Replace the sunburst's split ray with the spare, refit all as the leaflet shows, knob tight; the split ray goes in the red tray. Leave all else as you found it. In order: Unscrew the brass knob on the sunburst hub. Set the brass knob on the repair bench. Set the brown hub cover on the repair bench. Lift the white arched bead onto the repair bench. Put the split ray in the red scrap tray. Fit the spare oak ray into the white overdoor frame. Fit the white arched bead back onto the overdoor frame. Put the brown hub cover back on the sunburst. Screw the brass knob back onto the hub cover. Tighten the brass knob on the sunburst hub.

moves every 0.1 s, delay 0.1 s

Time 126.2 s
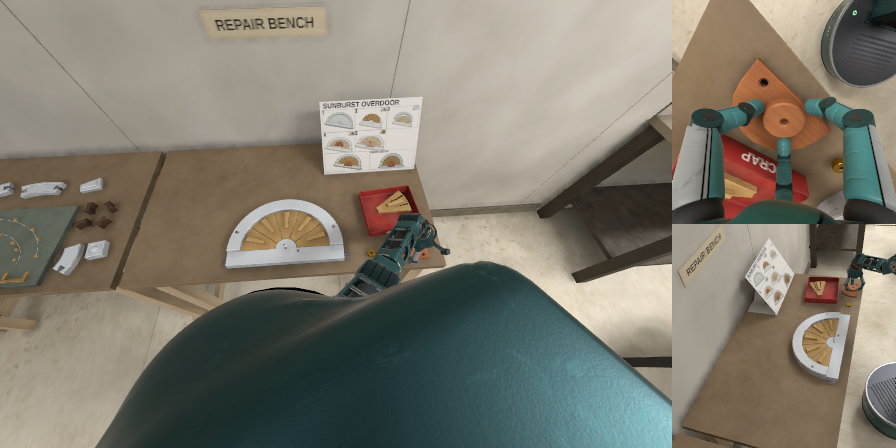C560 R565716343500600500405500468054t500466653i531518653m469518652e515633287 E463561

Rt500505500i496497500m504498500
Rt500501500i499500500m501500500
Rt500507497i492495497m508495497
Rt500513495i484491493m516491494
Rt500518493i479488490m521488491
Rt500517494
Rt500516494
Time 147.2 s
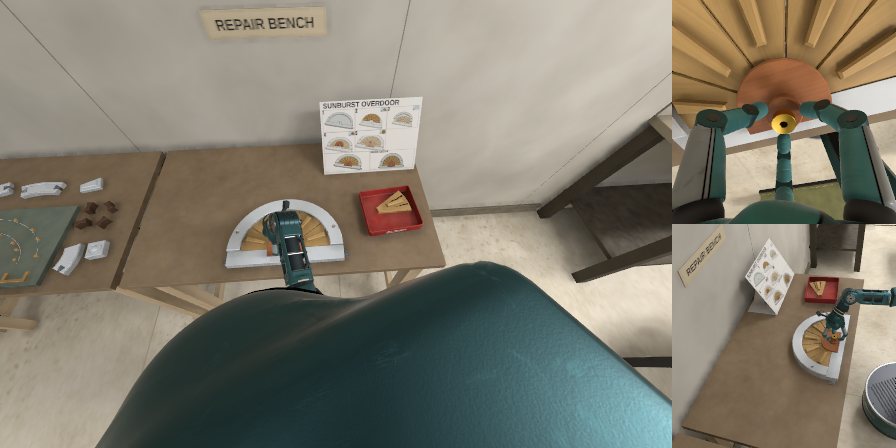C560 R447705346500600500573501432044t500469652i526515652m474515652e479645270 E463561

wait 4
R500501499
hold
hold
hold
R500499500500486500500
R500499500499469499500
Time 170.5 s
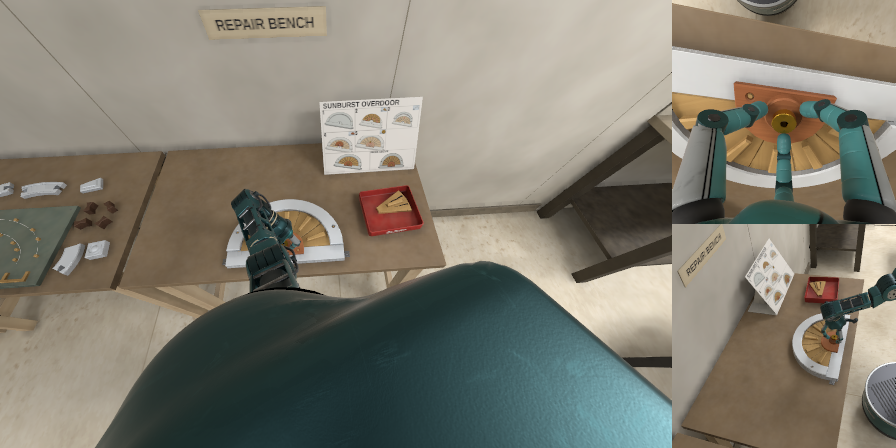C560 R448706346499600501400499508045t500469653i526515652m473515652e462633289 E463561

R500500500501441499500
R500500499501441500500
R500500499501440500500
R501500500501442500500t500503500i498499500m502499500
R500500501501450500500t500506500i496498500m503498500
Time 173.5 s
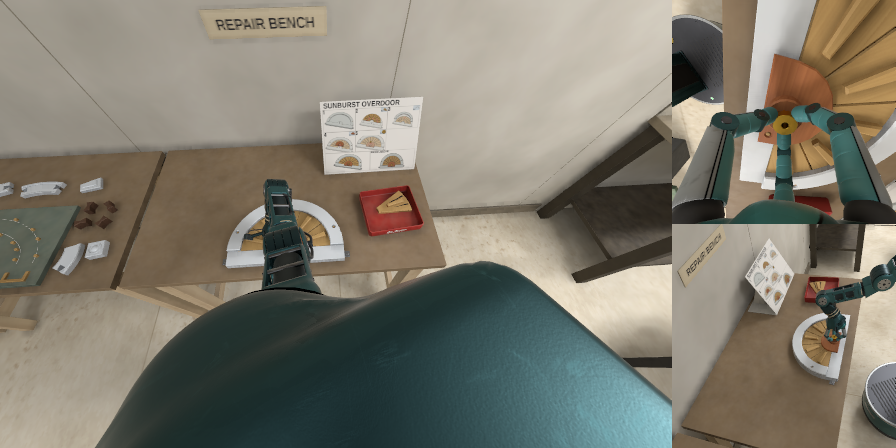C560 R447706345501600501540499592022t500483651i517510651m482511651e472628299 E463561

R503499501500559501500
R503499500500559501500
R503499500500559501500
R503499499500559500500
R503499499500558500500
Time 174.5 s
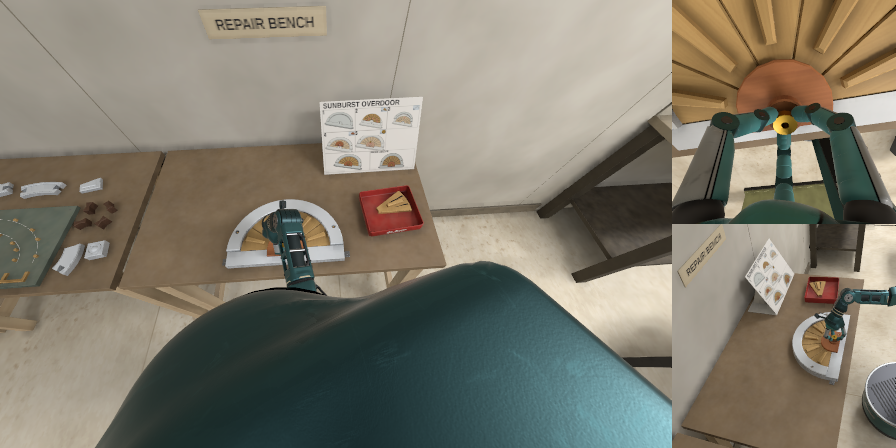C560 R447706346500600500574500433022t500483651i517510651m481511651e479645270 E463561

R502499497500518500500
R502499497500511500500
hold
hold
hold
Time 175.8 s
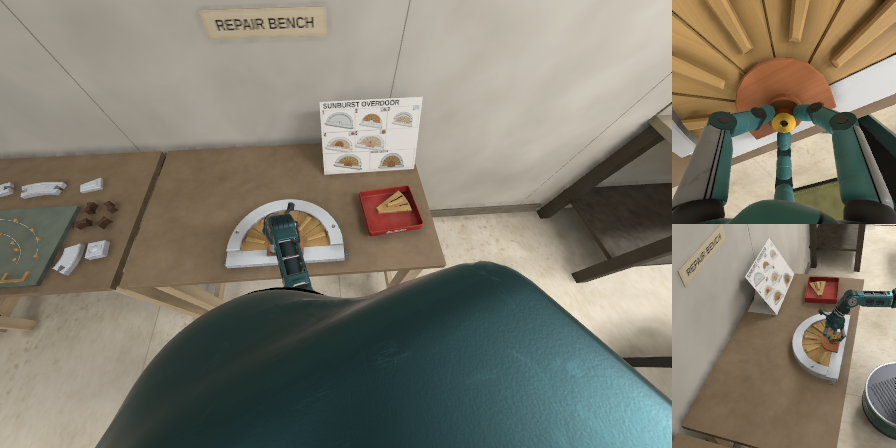C560 R448706346500600500558500419028t500478652i519511652m480511652e479646269 E463561

Rt500493499i507504500m493504500
Rt500491499i508505500
Rt500491500i508505500
Rt500497501i503502501m498501501
hold
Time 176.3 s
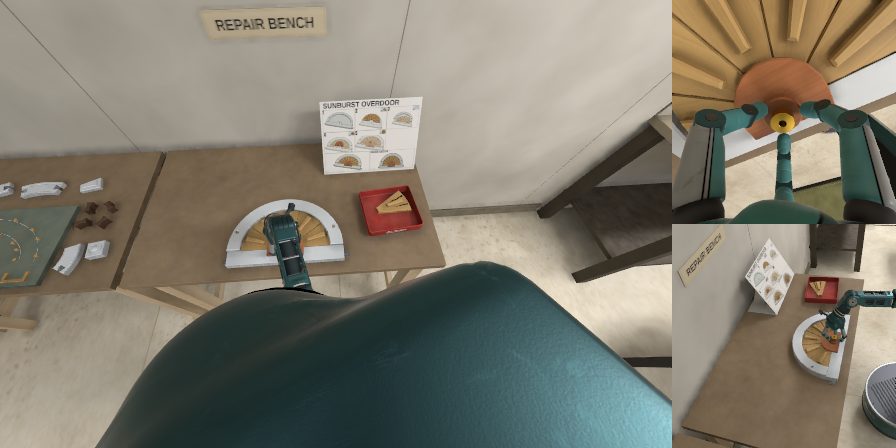C560 R448706345500600500558500418046t500469652i527516653m473516652e479646268 E463561

hold
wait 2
R500496500t500497500i502501500m498501500
R500491500t500491500i507504500m493504500
R500484500t500486500i512507500m488507500
R500479498500499500500t500484500i514508500m485509500
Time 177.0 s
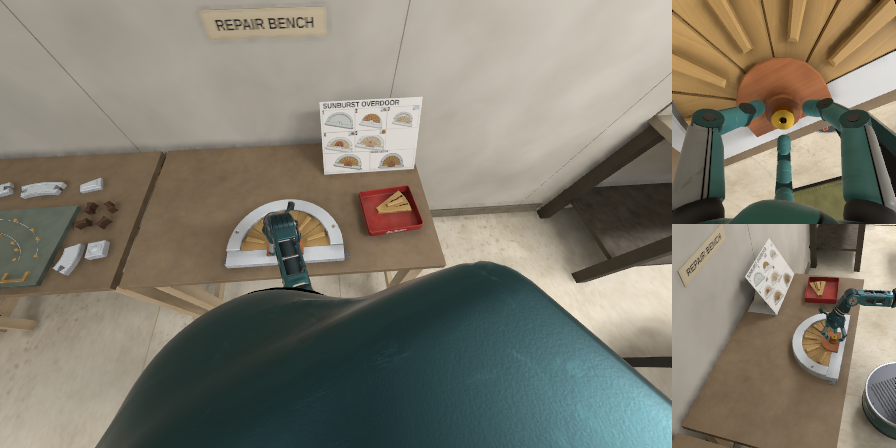C560 R448703345500600500558500418061t500460652i533519653m467519653e479646268 E463561

R503474492500495500500t500486500i513507499m487508500
R506471484500490500500
R510469476499485500500
R512470470499481500500i502501500
R512473468500480499500
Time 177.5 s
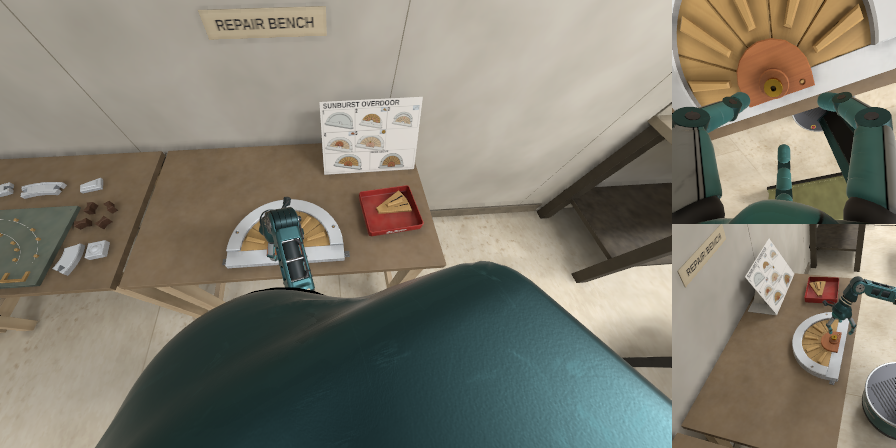C560 R451687336499600501574501432089t500447652i546526652m454526653e482647262 E463561

R511476470499481499500
R509482477499485500500
R507489485499489500500
R503495492
hold
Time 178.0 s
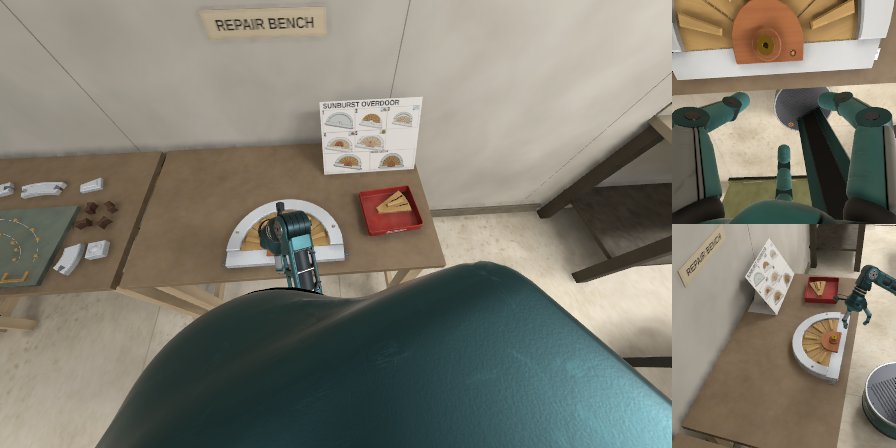C560 R455679325500600501588500452090t500447652i546527652m454526653e484648258 E463561

R500500500
hold
hold
hold
hold
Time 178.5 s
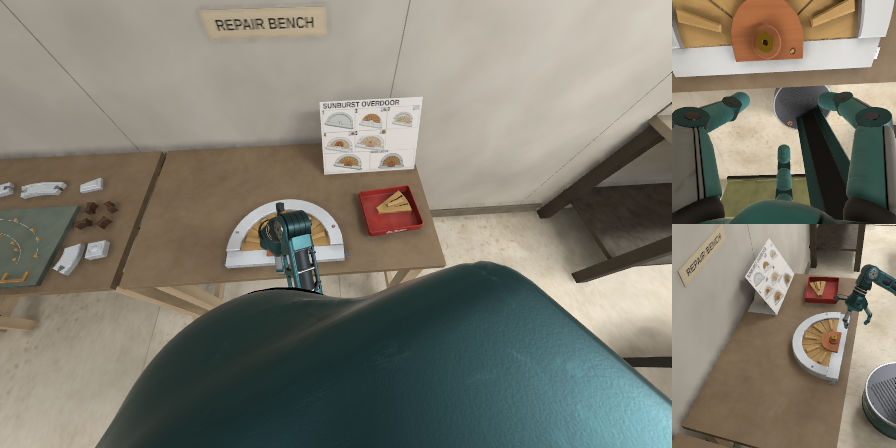C560 R456679325500600500587500452090t500447652i546527652m454526653e484648258 E463561

hold
hold
hold
hold
hold
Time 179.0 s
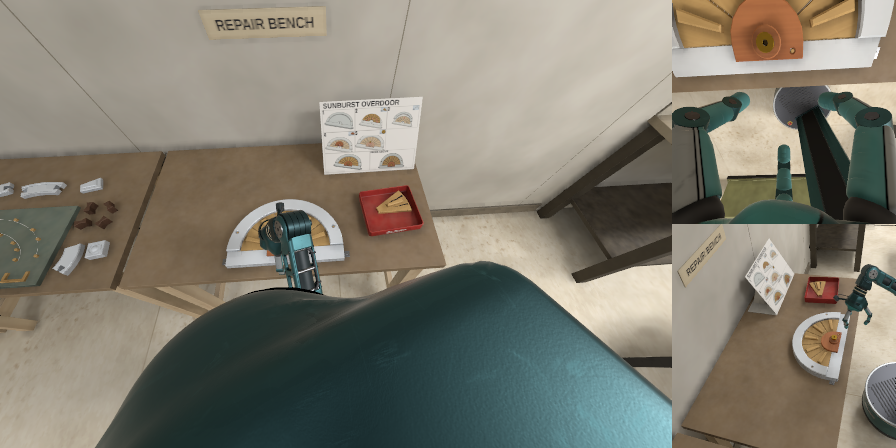C560 R456679325500600500587500452090t500447652i546527652m454526653e484648258 E463561

done
